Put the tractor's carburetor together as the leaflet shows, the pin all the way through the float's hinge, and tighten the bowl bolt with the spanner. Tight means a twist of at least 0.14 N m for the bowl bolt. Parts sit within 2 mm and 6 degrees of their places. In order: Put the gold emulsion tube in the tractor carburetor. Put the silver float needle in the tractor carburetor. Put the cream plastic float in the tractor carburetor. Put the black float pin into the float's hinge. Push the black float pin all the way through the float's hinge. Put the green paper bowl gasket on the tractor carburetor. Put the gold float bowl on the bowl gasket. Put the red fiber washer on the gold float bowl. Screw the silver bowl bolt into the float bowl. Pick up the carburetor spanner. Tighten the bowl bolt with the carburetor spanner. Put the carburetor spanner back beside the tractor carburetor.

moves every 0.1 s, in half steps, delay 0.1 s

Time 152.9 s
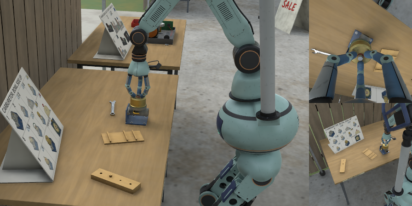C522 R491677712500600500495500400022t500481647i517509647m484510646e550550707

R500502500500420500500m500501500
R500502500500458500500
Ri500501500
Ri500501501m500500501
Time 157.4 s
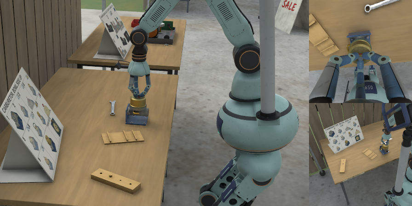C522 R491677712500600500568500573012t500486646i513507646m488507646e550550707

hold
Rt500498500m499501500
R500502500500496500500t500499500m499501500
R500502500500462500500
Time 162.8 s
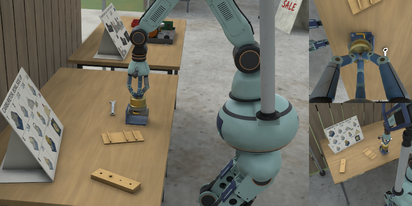C522 R491677712500600500428500570009t500487647i511506647m489506647e550550707

R501502499501602501500
R501502499501604501500
R500502500501604501500
R500502500500604500500
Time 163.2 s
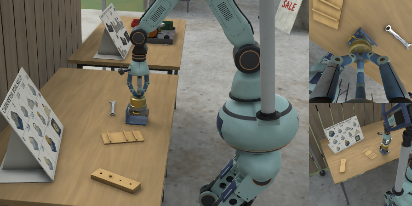C522 R492677712500600500498500600009t500488647i511506647m489506647e550550707

R500502500500602500500i494499497m504495497
R500502500501600501500
R500502500501566501500
R500502500
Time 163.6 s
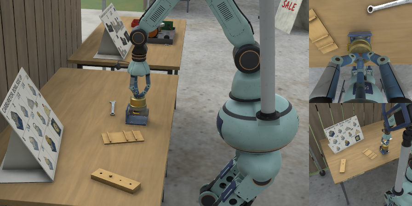C522 R491677712500600500569500573009t500488647i511507647m489506647e550550707

R500502500500504500500
hold
Rt500503499i495498498m504496498
Rt500501499i498499499m501499499
Rt500499500i501500500m499500500
Rt500497500i503502500m497502500
Rt500495500i505503500m496503500
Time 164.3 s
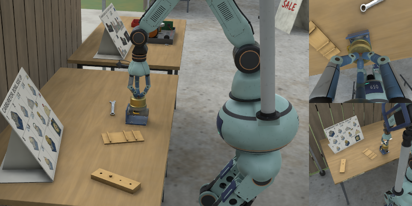C522 R491677712500600500576500565010t500487647i512507647m489506647e550550707

Rt500492500i506504500m494504500
Rt500492500i506504500m494504500
Rt500494500i505503500m494503500
Rt500496500i504502500
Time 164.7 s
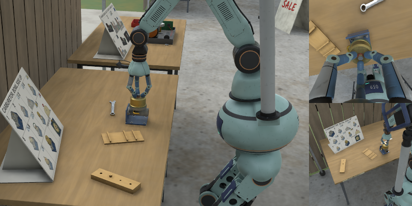C522 R492677712500600500576500565023t500480646i517510646m484510646e550550707

Rt500499501i501500501m498501501
Rt500505498i493495497m508496497
Rt500514494i482489491m518489491
Rt500521489i473485483m527485483
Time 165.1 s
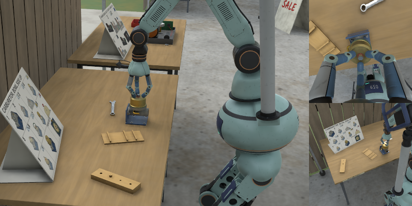C522 R492677712500600500576500565026t500479646i518510646m482510646e550550707

Rt500515493i482490489m518490489
Rt500503499i492496496m508496496
R499502499t500495503i499500500m500500501
R499492499t500490505i506504503m494504503
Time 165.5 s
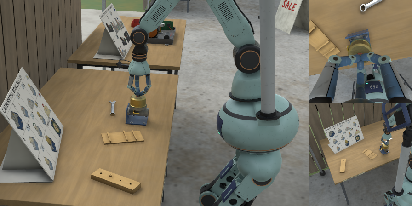C522 R492676712500600500576500565002t500492640i508504642m492504641e550549707

R499476499t500489505m493504503
R499466499t500493504i508505504m491505504
R500466500i505503503
R500478500m497502502
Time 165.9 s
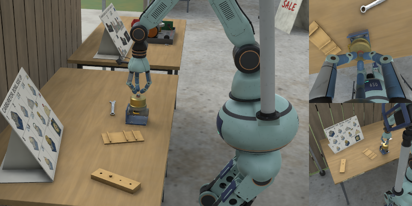C522 R491672712500600500576500565018t500481645i514508645m486508645e553548707

hold
hold
R500500500
Rt500496501i504502501m497502501
Rt500480505i518510505m483510505
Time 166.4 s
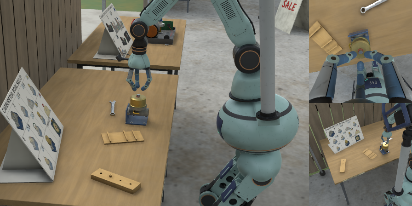C522 R491669712500600500576500565024t500480647i517510647m483510647e555547707

Rt500460505i537521505m464521505
Rt500451500i546527499m454526499
Rt500458495i537522495m463521495
Ri521512494
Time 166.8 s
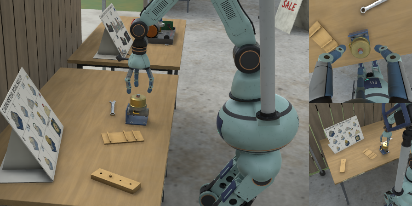C522 R491669712500600500576500565100t500442652i550529652m450529652e555547707

hold
hold
R497500503500502500500t500500499i500500499m500500499
R480500522500508500500t500513500i490494500m510495500
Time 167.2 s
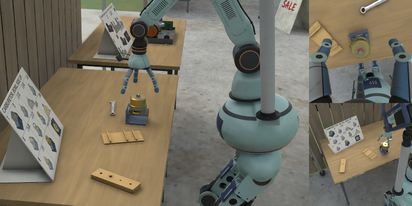C522 R491669712500600500576500565142t500418647i571541647m430540647e555547707

R460500542500516500500i489494500
R444502563500526500500t500511500i490494500m509495500
R435502579500532500500t500506499i490495499m508495499
R432504584500536500500t500505500i490494500m508495500
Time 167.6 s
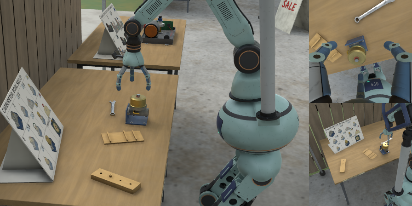C522 R484669720500600500583500556122t500431647i560534647m440535647e549550710

R435508581501536501500t500505500i490494500m509495500
R439532574501536501500t500506500i489494500m510494500
R448560564501536501500t500508500i490494500m509495500
R465582544501536501500t500508500i489494499m509495500
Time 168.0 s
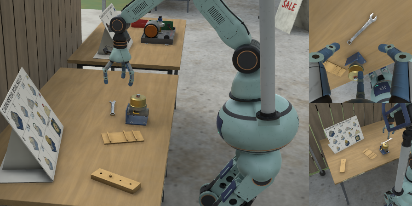C522 R469672738501600499595500531100t500438647i547527647m451529647e538561718

R478590523501532501500t500508500i490494494m510494498
R490580510501522501500t500508500i490494490m510494494
R497560503501512501500t500509500i489494488m510494490
R500530500t500510497i490494492m511494488
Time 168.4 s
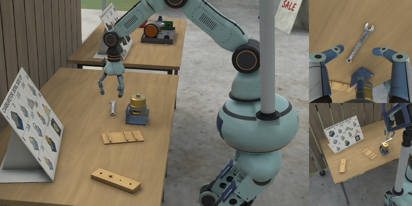C522 R463690745501600499600499509073t500448647i533519641m463521645e528574724

Rt500512492i497498496m510494492
Rt500512489i498499499m503498496
Rt500512489i498499499m502499498
Rt500510494i499500499m501499499
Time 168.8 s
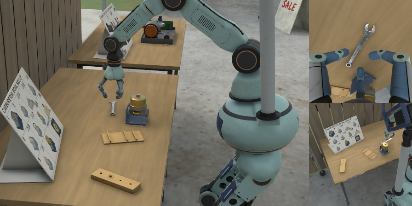C522 R463694745500600500600500507048t500463639i526515633m475515633e527575724

Rt500506501i492495496m509495496
Rt500494504i499499500m502499500
Rt500497499
Rt500501496
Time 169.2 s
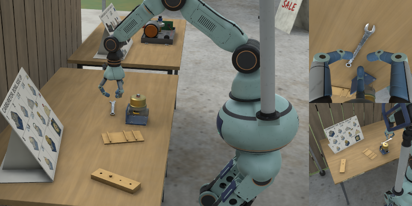C522 R463694745500600500600500507036t500470636i521512631m479512631e527575724

hold
Rt500503498
Rt500504499i498499499m502499499
Rt500502500i500501500m499500500
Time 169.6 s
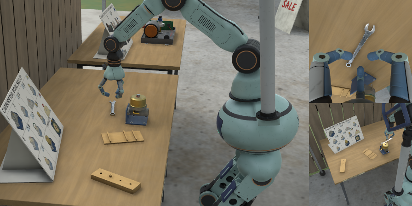C522 R463694745500600500600500507039t500471633i523513632m477513632e527575724

hold
R499510499i501501501
R498530496
R500546494
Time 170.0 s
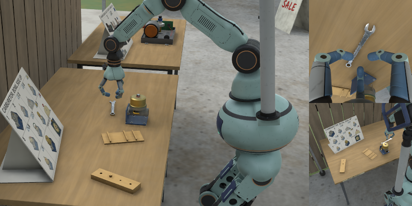C522 R463695745500600500600500507038t500473632i523514632m477513632e526576724

R498546496
R500542497
R500534497
R501524499
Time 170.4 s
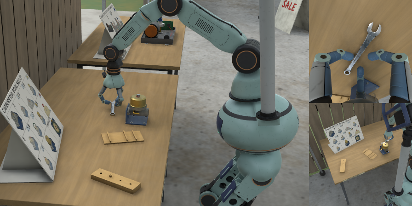C522 R463704744501600500600499507038t500473633i523514633m476513632e523582725

R500512500
hold
hold
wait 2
R500504500
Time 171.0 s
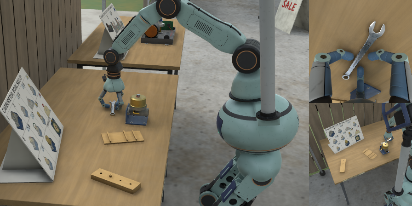C522 R463708744500600500600500507038t500473633i523514633m476513632e522584725

R500506500
R500506500
R500504500
R500504500
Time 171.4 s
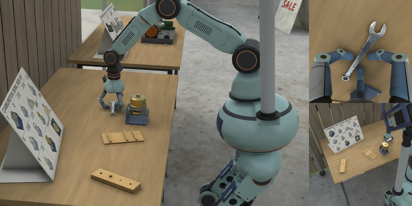C522 R463709744500600500600500507038t500473633i523514633m476513632e522584725

R500506500
R500500500
Ri500499500
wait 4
Rt500505500i496498500m504498500
hold
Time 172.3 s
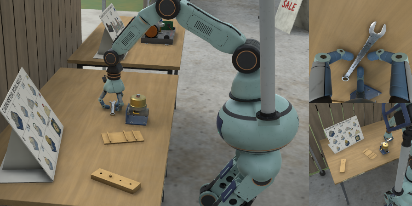C522 R463709744500600500600500507038t500473632i523513633m476513632e522584725

Ri496498500m504498500
Rt500503500i496498500m504498500
Ri496498500m504498500
Rt500503500i496498500m504498500
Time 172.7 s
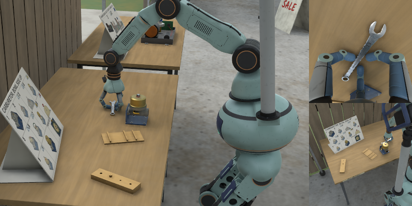C522 R463709744500600500600500507028t500478632i519511633m481511632e521584725

Rt500503500i496497500m504498500
Rt500504500i496497500m504498500
Rt500504500i496497500m504498500
Rt500499500i495497500m504498500
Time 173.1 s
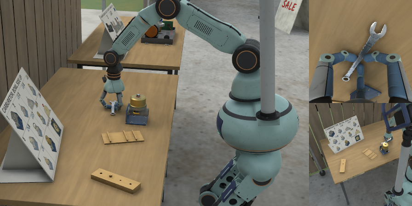C522 R463709744500600500600500507019t500482633i514508633m485508632e522584725

R500502500m504497500
Ri495497500m504497500
Ri495497500m504497500
Ri495497500m504497500
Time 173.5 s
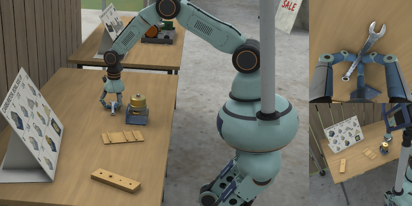C522 R463709744500600500600500507013t500480633i510507633m490507633e522584725

Ri495496500m505497500
R499500499i496496499m505497499
Rt500504498i498497497m502498497
Rt500506497i496496495m504497495
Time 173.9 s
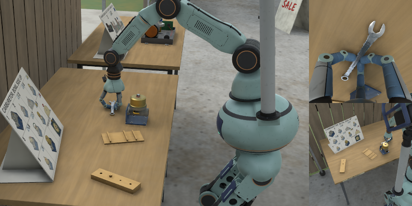C522 R463708744500600500600500507009t500479633i506505634m493505634e522584725

R500502500
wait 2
R500488500
R501476501500496500500
R503470503500488500500
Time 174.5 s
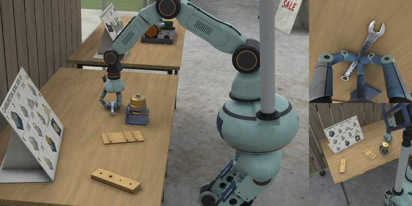C522 R463708744500600500600500507008t500481633i506505633m493505633e522583725

R507468504500482500500
R515464511500474500500
R523460519500466500500
R529460524500464500500
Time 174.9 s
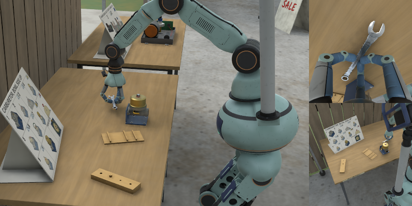C522 R465701745500600500598500520008t500481633i506505633m493505633e525578725

R535464527499464499500
R536470529499464499500
R536474529500466500500
R538474527500466500500
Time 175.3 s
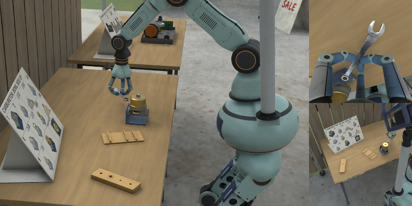C522 R472693751500600500589500546008t500481633i506505633m493505633e531571727

R539472526501464499500
R542472517500464497500
R541472509499464499500
R544470500500464500500
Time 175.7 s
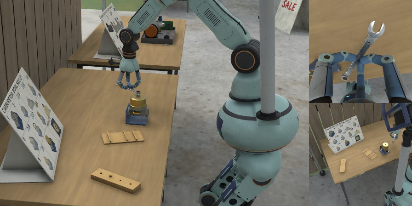C522 R481687756500600500573500568008t500481633i506505633m493505633e537564728

R545470493500466500500
R543472483499464499500
R539474476499464499500
R539474470501464499500
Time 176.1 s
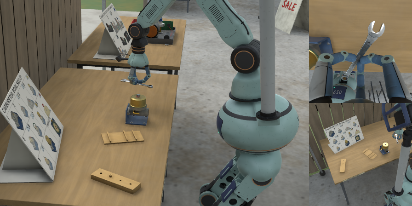C522 R490680755500600500552500586008t500481633i506505633m493505633e545557726

R537476466501466499500
R534478463499466499500
R533478462499464499500
R531480461499464499500
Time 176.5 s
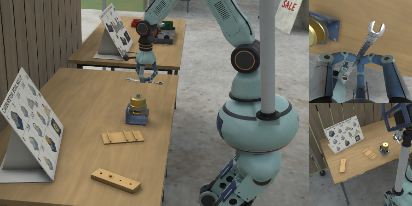C522 R499675748500600500527500596008t500481633i506505633m493505633e553550720

R530482459499464499500
R528482458499464499500
R527484457500464500500
R528490455500466500500
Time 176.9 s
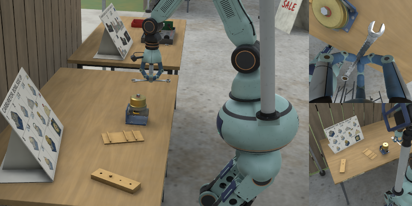C522 R505671739500600500499500600008t500481633i506505633m493505633e560545715

R525496455499466499500
R518504454499466499500
R510514457499468499500
R502520469500474500500
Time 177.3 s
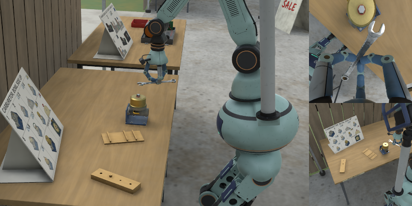C522 R511670729500600500473500596008t500481633i506505633m493505633e565542711

R497522483500480500500
R496512493
hold
R500500500
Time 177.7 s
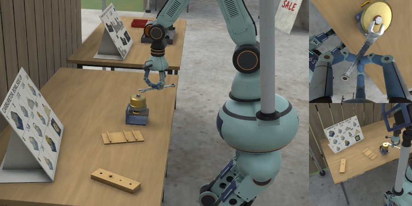C522 R511674724500600501459500591008t500481633i506505633m493505633e563543710

hold
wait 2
R505504491500512500500
R511508483500526500500
R512510478500532500500
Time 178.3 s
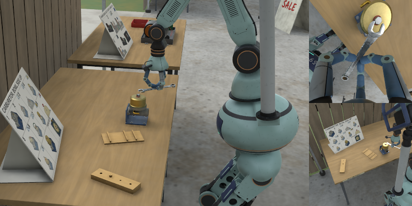C522 R511674723500600500462500593008t500481633i506505633m493505633e563543710

R513510480500532500500
R513510480500532500500
R512508478500532500500
R512508478500530500500
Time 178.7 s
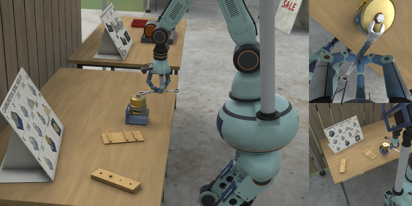C522 R514677719500600501486500599008t500481633i506505633m493505633e563543709

R509510481500528500500
R502508486499520501500
R494504492499510501500
hold
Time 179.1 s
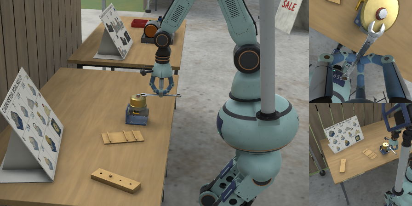C522 R516679715500600500506500600008t500481633i506505633m493505633e562543708

R497500500
hold
R500500500
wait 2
R499500499
R496500499500502500500
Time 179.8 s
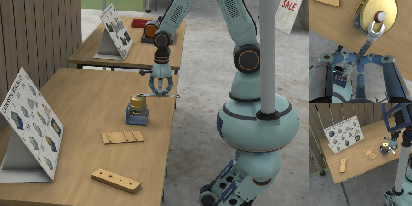C522 R515679714500600500507500600008t500481633i506505633m493505633e562543708

R493498499
R491498497
R491500497
R490500499
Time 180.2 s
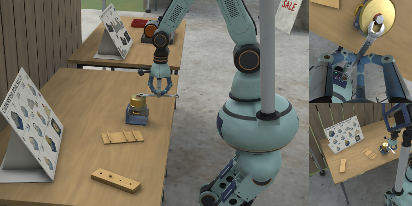C522 R514679714500600500508500600008t500481633i506505633m493505633e561543707

R490498499
R490500499
R490500499
R490500499
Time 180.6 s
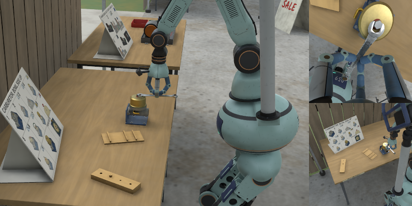C522 R512679714500600500508500600008t500481633i506505633m493505633e560544707

R493500499
R500500500
hold
hold
